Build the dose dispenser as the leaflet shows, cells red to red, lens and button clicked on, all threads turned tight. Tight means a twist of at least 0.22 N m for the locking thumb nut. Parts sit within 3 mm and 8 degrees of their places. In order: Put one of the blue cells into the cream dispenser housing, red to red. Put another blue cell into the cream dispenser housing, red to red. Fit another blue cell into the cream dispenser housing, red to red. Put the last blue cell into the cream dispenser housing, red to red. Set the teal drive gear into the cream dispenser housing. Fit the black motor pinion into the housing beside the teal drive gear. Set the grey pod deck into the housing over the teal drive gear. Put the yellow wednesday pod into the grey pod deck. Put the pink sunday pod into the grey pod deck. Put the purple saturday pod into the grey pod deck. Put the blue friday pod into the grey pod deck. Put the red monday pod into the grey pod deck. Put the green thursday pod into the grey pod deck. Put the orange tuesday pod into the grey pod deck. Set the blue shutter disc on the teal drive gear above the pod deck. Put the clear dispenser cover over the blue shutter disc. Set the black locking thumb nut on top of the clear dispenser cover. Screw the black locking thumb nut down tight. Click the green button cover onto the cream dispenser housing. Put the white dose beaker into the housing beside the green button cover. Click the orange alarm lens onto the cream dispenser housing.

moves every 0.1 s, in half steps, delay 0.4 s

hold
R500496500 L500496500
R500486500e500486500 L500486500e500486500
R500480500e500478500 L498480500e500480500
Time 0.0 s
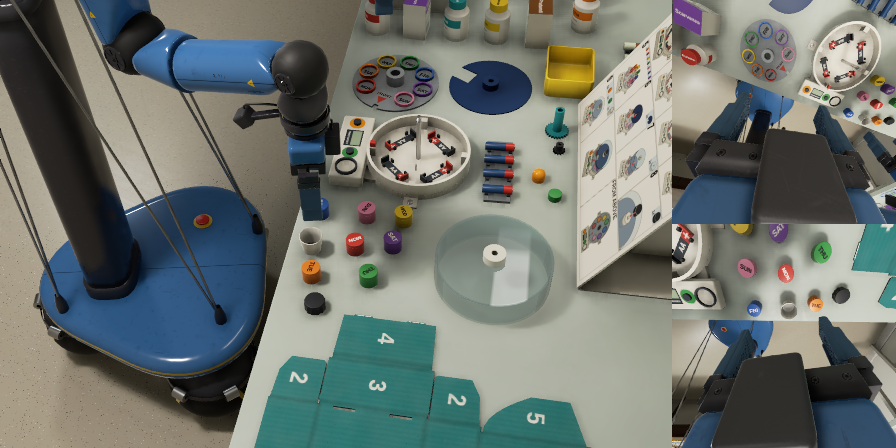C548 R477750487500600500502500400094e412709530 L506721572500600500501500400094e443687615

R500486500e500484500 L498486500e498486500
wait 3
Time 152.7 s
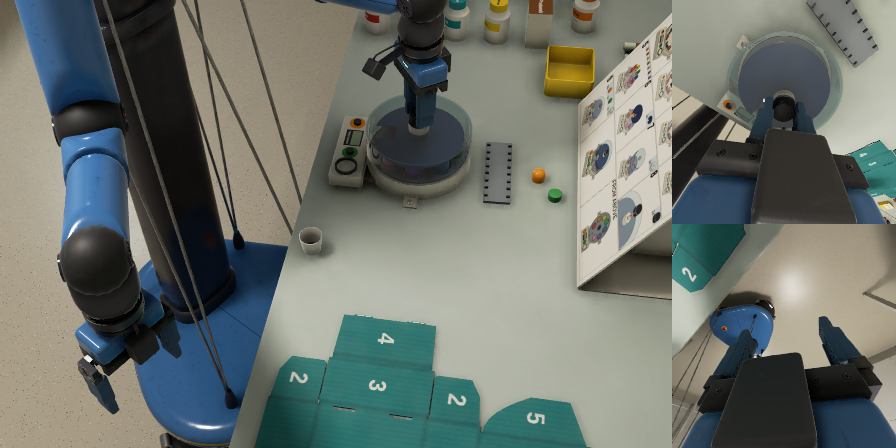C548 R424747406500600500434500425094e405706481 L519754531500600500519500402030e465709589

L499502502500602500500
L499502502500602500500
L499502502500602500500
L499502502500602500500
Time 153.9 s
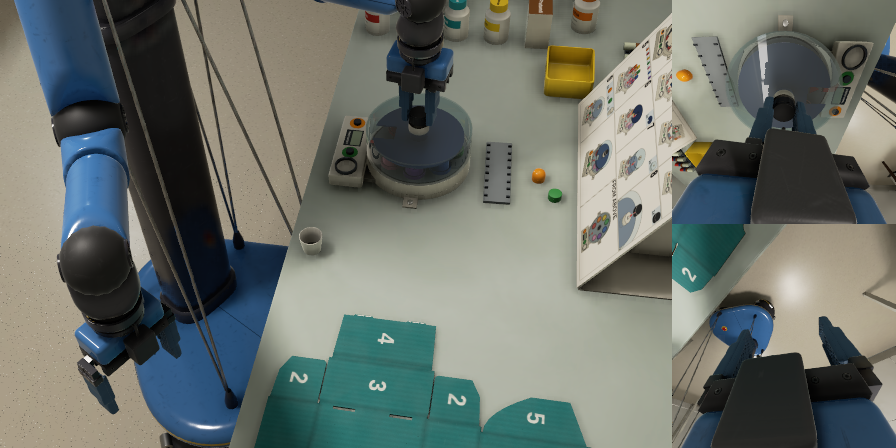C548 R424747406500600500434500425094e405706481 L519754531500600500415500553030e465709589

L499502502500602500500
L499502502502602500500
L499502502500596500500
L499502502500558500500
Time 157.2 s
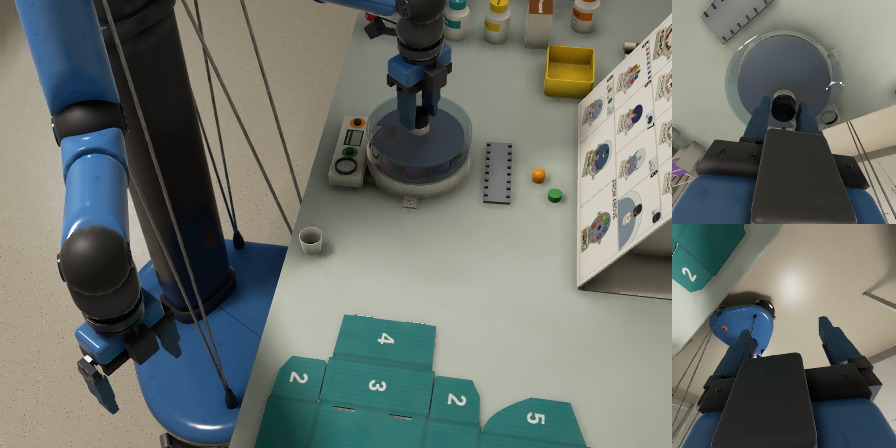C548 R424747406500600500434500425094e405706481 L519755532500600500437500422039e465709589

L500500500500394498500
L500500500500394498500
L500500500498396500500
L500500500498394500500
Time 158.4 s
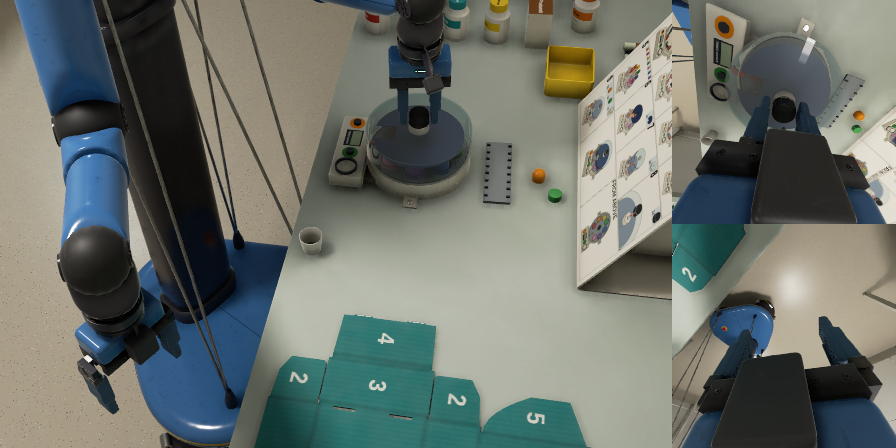C548 R424747406500600500434500425094e405706481 L519755532500600500598500519039e465709589

L500500500500500500487
hold
hold
hold
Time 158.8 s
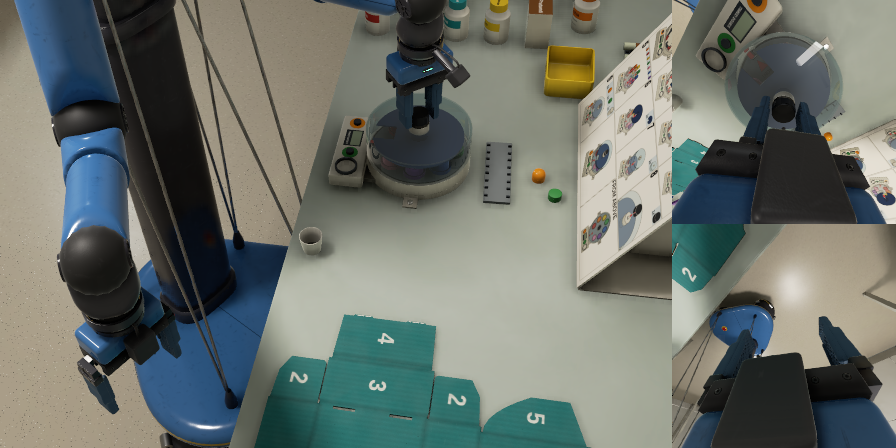C548 R424747406500600500434500425094e405706481 L519755532500600500590500544039e465709589

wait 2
L500498500500508500500
L500498500500546500494
L500500500500584500500
L498500500500602500500
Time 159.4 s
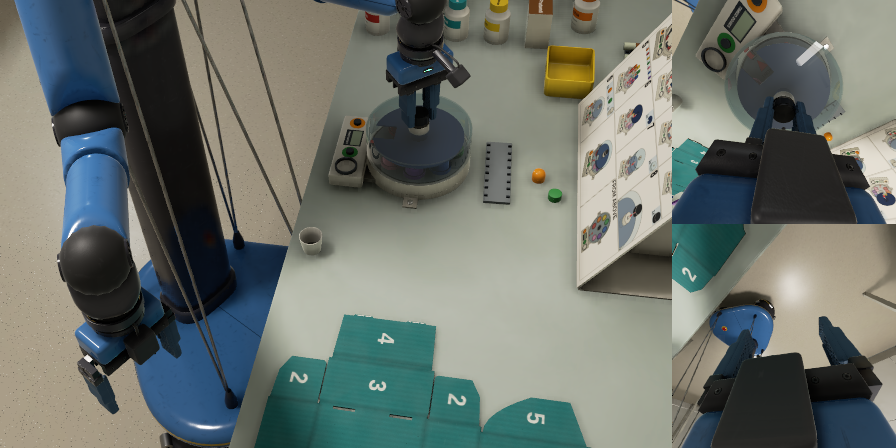C548 R424747406500600500434500425094e405706481 L519755532500600500590500544030e465709589

L498500500500604500500
L498500500500606500500
L498500500500606500500
L498500500500606500500
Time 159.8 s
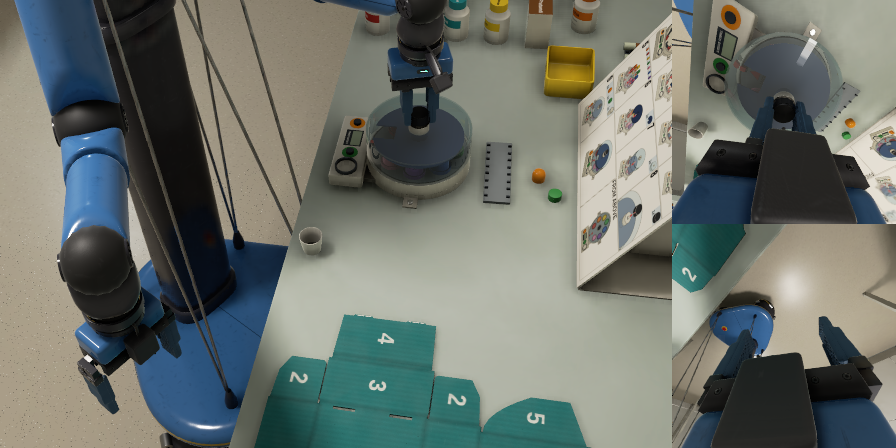C548 R424747406500600500434500425094e405706481 L519755532500600500600500492029e465709589

L498500500500606500500
L498500500500604500500
L496500501500604500500
L496500501500606500500
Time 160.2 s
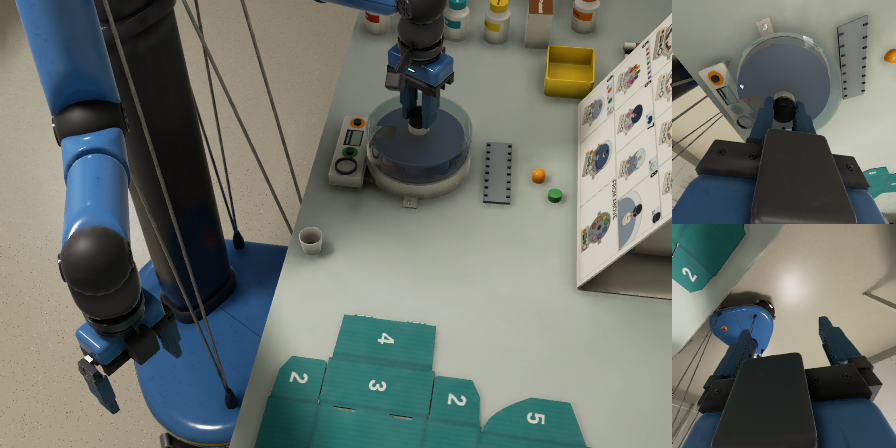C548 R424747406500600500434500425094e405706481 L520755531500600500562500422029e465709589

L496500501500606500500
L496500501500606500500
L497500503500606500500
L497500503500606500500
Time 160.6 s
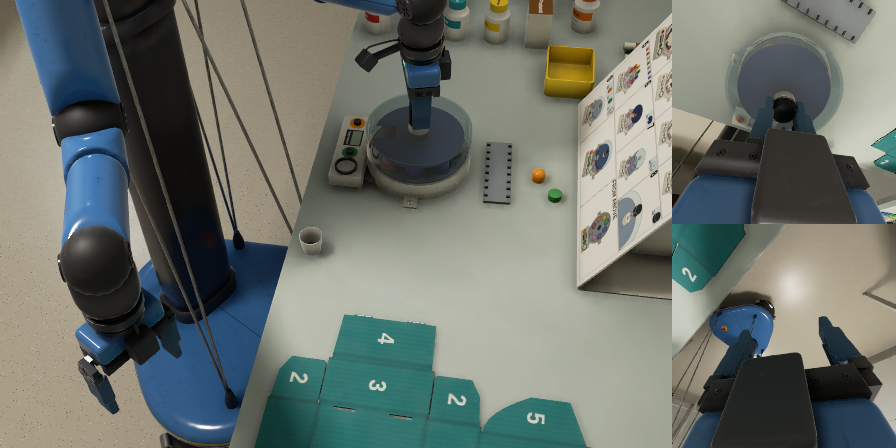C548 R424747406500600500434500425094e405706481 L520755531500600500486500401029e465709589

L497500503502606500500
L497500503502604500500
L497500503500604500500
L499500502500606500500
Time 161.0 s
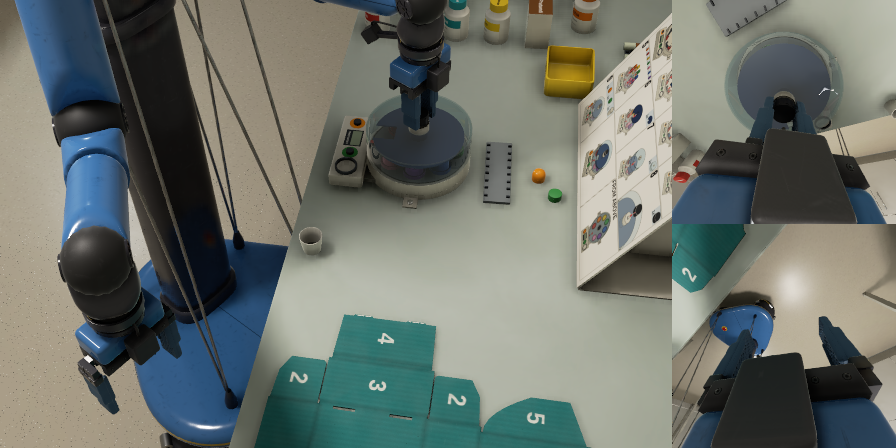C548 R424747406500600500434500425094e404706481 L520755531500600500419500442029e465709589

L499500502502606500500
L499500502502606500500
L499500502500606500500
L499500502500604500500
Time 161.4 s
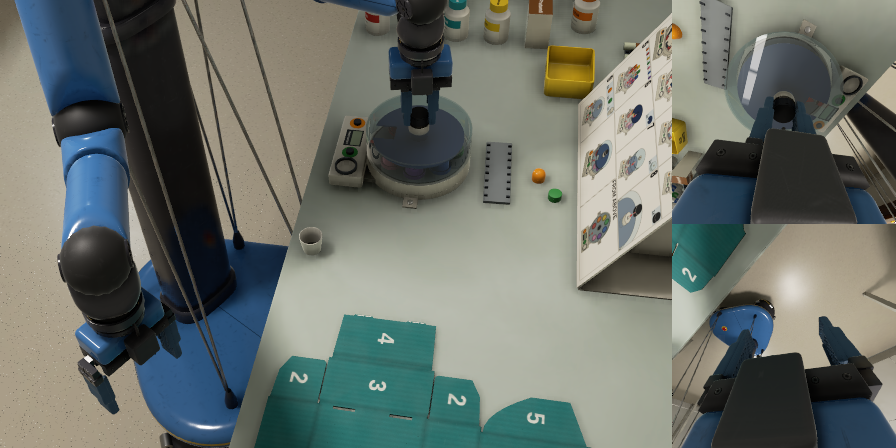C548 R424747406500600500434500425094e404706481 L519755531500600499402500519029e465709589

L499500502500604500500
L500500502500606500500
L500500502500606500500
L500500502500604500500
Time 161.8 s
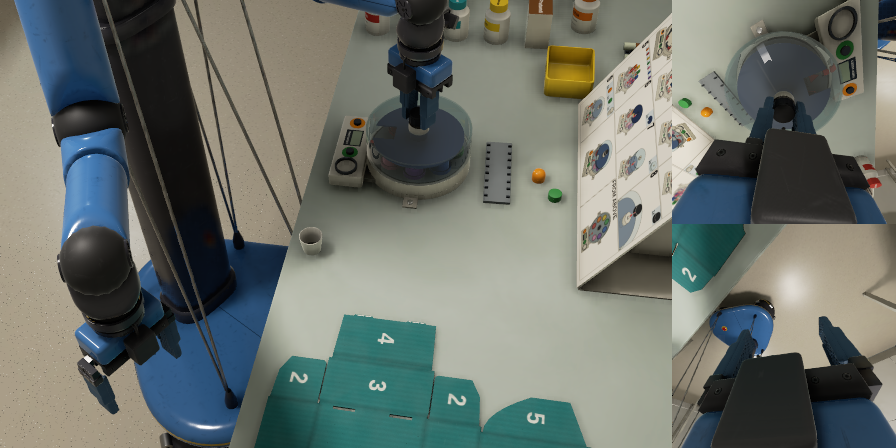C548 R424747406500600500434500425094e404706481 L519755531500600500446500584029e465709589

L500500502500598500500
L500500502500562500500
hold
hold
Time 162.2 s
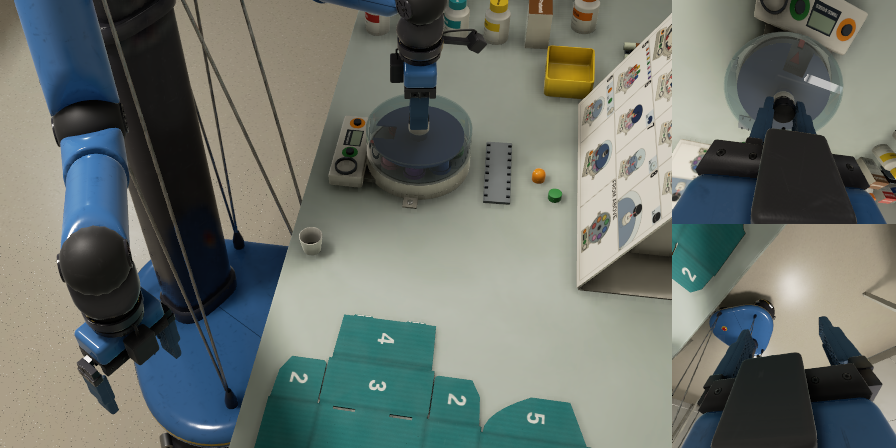C548 R424747406500600500434500425094e404706481 L519755531500600500524500597029e465709589

hold
L500500500500500500510
hold
hold
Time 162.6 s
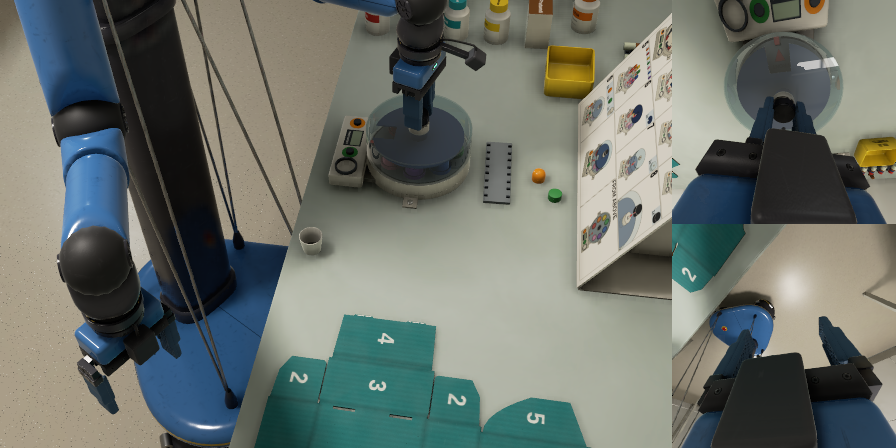C548 R424747406500600500434500425094e404706481 L519755531500600500549500587029e465709589

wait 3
L500498500500476500500
L500498500500432500500
L500500500500404500500
L500500500500396500500
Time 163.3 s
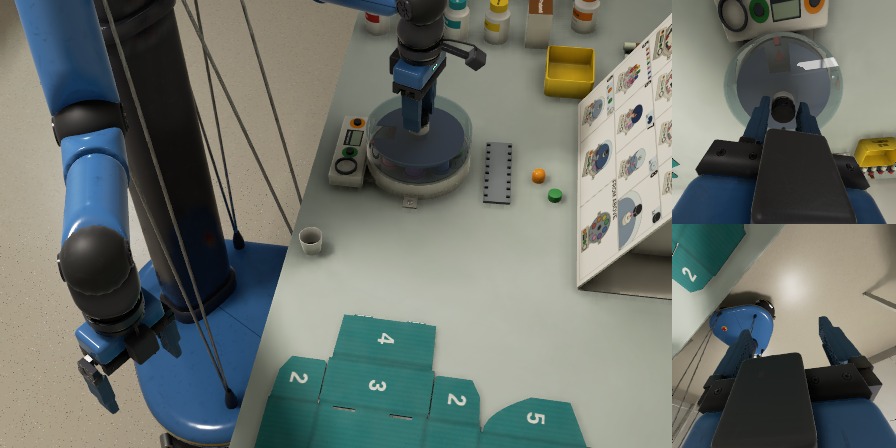C548 R424747406500600500434500425094e405706481 L519755531500600500549500587039e465709589

L500500500500396500500
L500500500500396500500
L499500502500394500500
L499498502500394500500
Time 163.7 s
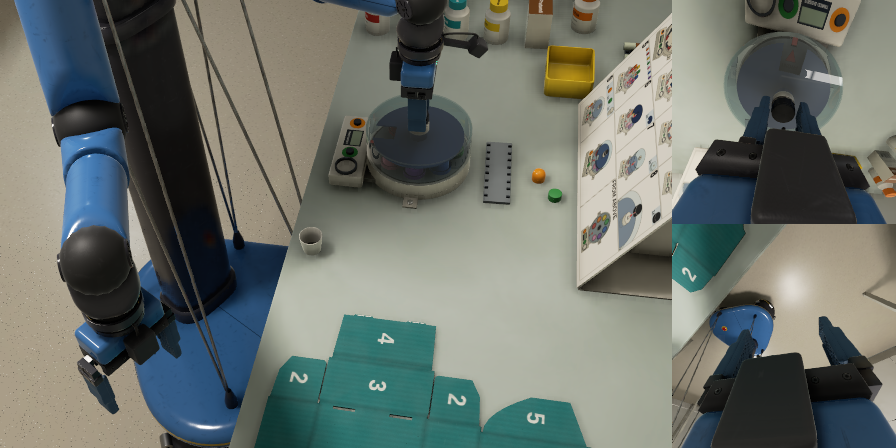C548 R424747406500600500434500425094e405706481 L519755531500600500497500600039e465709589

L500498500500396500500
L500500500500396500500
L500500500500394500500
L500500500500394500500
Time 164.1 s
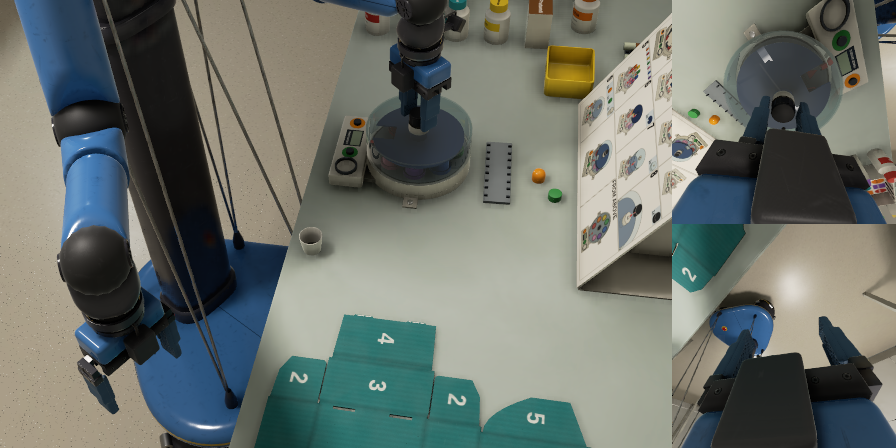C548 R424747406500600500434500425094e405706481 L519755532500600500425500566039e465709589

L500500500500396500500
L500500500500394500500
L500500500500394500500
L500500500500396500500
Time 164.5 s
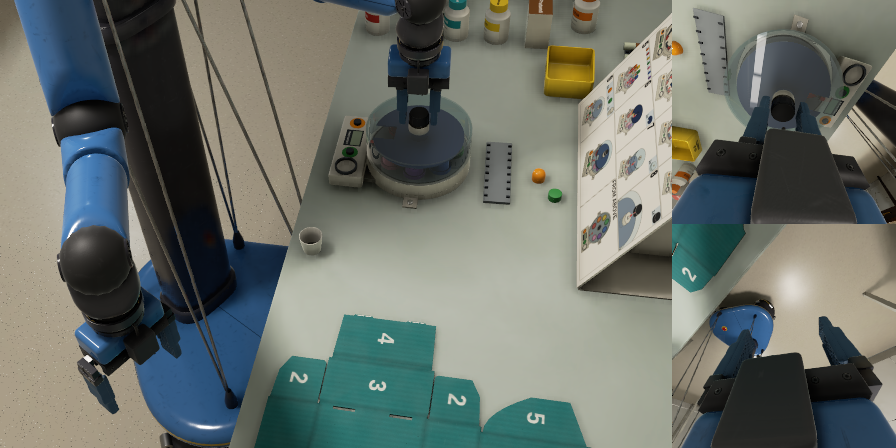C548 R424747406500600500434500425094e405706481 L519755532500600500400500492039e465709589

L500498500500396500500
L500498500500394500500
L500500500500394500500
L500500500498394500500
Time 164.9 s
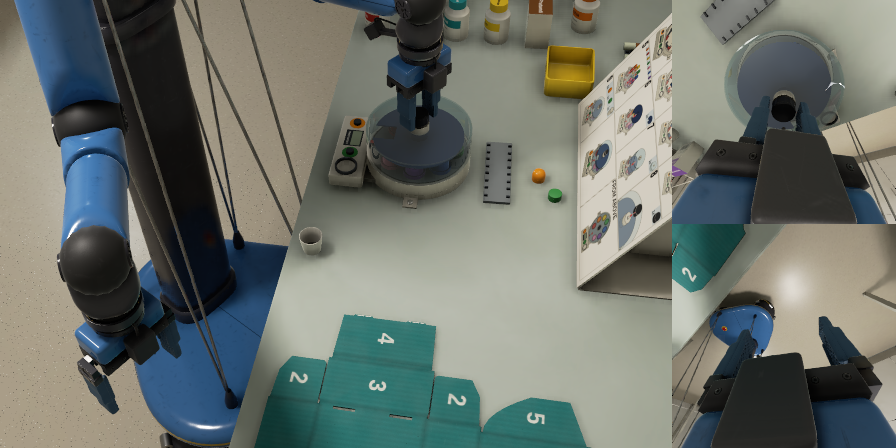C548 R424747406500600500434500425094e405706481 L519755531500600500437500422039e465709589

L500500500498396500500
L500500502500396500500
L500500500500394500500
L498498500500394500500
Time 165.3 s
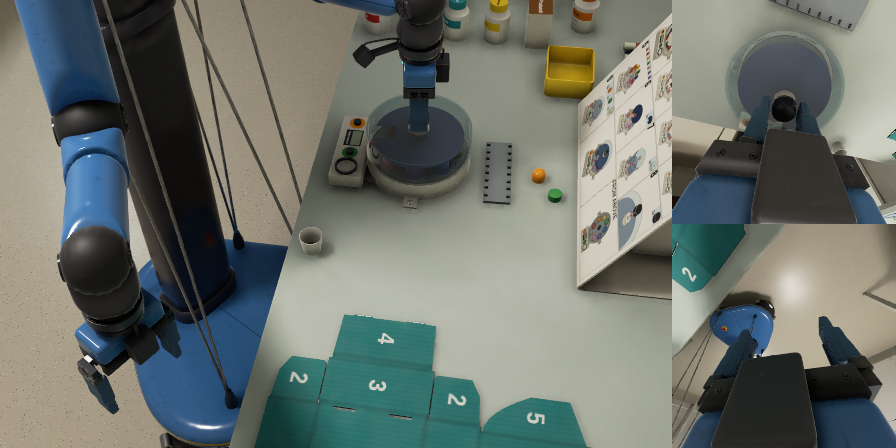C548 R424747406500600500434500425094e405706481 L519755531500600500514500401039e465709589

L498498500500394500500
L500500500500394500500
L500500500500396500500
L500500500500396500500
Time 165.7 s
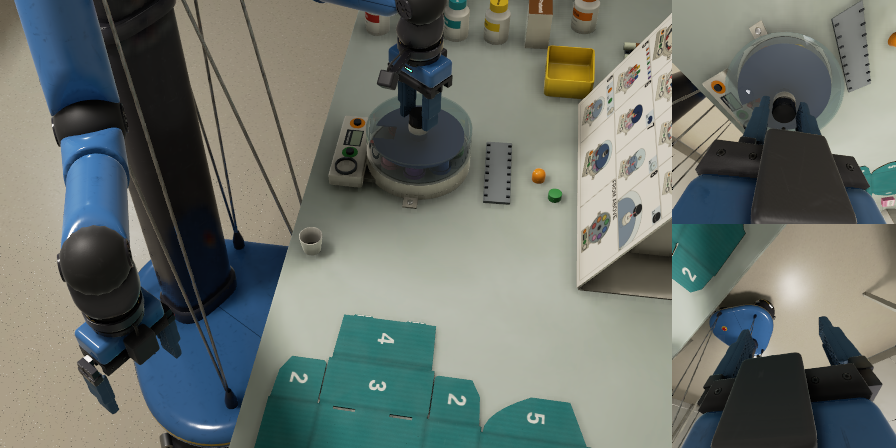C548 R424747406500600500434500425094e405706481 L519755531500600500581500442039e465709589

L500500500500420500500
L500500500500462500500
hold
hold
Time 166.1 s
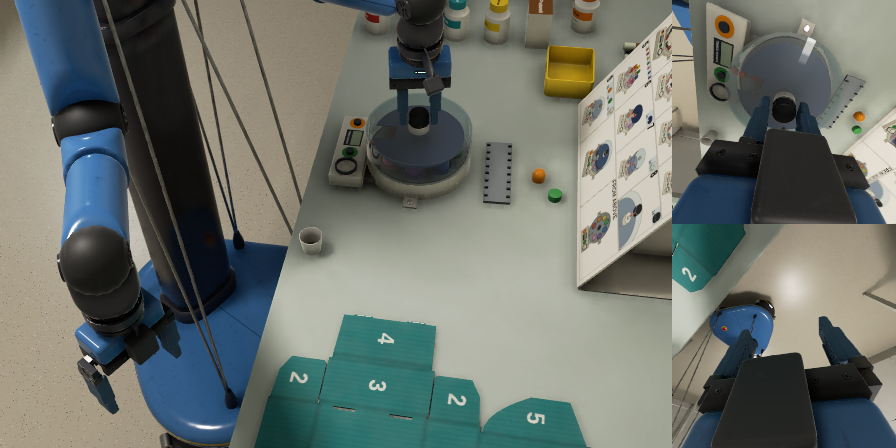C548 R424747406500600500434500425094e405706481 L519755532500600500598500519039e465709589

L500498500500500500486
hold
hold
hold
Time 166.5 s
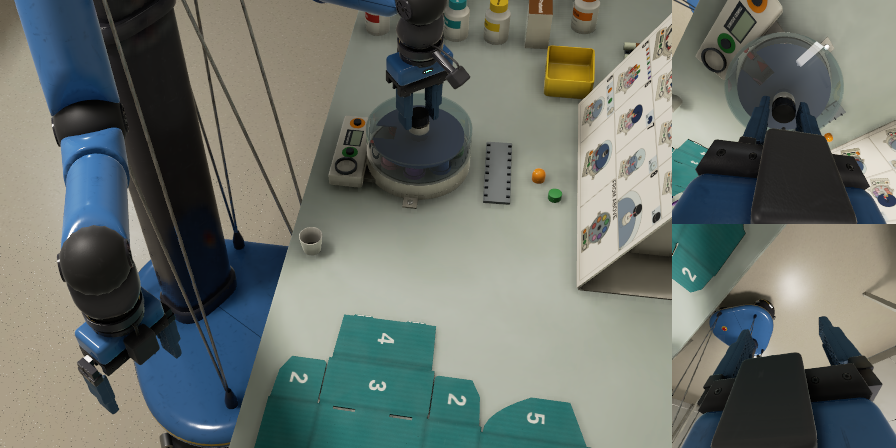C548 R424747406500600500434500425094e405706481 L519755532500600500590500544039e465709589

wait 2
L500500500500524500493
L500500500500568500504
L500500500500596500500
L498500500500604500500
